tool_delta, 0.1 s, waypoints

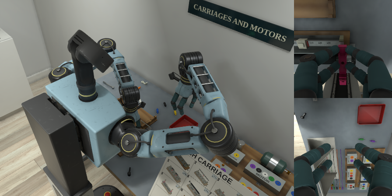R 171 708 754, 0 100 0, 72 0 69, 44, tips 18 -30 131, 19 30 131, -19 30 131, -19 -30 131. L -56 916 807, -2 100 0, 70 1 -72, 9, tips 18 11 130, 19 -14 130, -19 -13 131, -19 12 130. Base. Camera 1039, 2 66 75, 100 -3 0

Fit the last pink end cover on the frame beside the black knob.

R500500500500500500499t500500500i500500500m500500500r500500500 L501496503501499501491t501477487i500535478m500536475r500465477 B500500500
